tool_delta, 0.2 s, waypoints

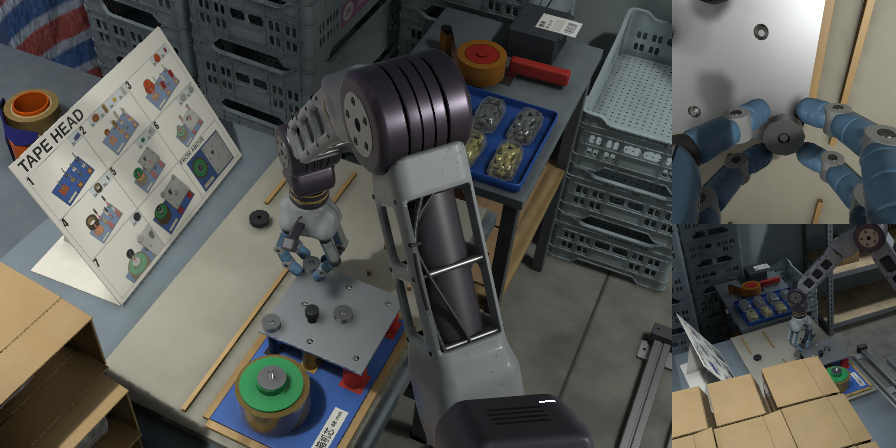R -44 1062 936, 0 100 0, -94 0 33, 17, tips 19 -17 146, 18 17 147, -18 17 147, -18 -17 147. Base. Camera 1169, 0 72 69, 100 0 0

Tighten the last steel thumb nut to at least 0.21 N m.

R500500500500499440501t500500501i500501500m500500500r500500500 B500500500
